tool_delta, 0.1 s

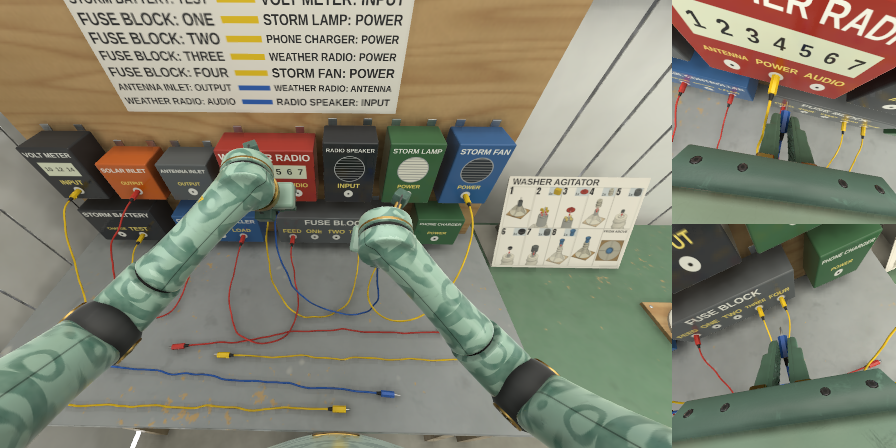R 96 462 357, 12 82 56, 98 0 -21, 11. L -135 417 437, -1 81 58, 100 1 1, 11. Base. Head 0 47. Camera 1476, 0 74 68, 100 0 0

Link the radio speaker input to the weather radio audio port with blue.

R501499499501500499489 L501501504498501501489
